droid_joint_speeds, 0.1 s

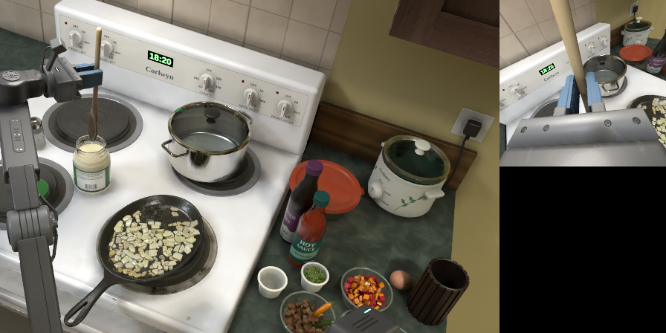R joints -35 38 49 -84 76 -93, 578 189 343, 76 -65 -9, -65 -76 -3, 15. Camera -393 -292 1060, 75 7 -66, 23 -96 16

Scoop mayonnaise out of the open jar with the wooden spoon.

[-0.01, 0.15, 0.11, -0.05, 0.26, 0.24, 0.99]
